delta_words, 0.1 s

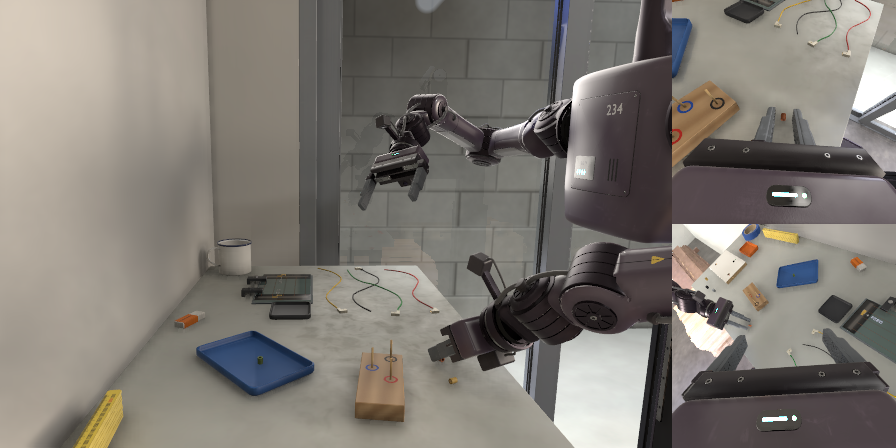R 104 106 934, -33 66 -68, -76 24 60, 110. L 170 310 672, -39 59 71, 87 0 49, 24. Camera 330, 0 17 99, 100 -1 0

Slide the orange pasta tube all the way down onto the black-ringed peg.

R right 0 tipaway 0 L left 1 down 6 away 3 tipaway 0 close 3
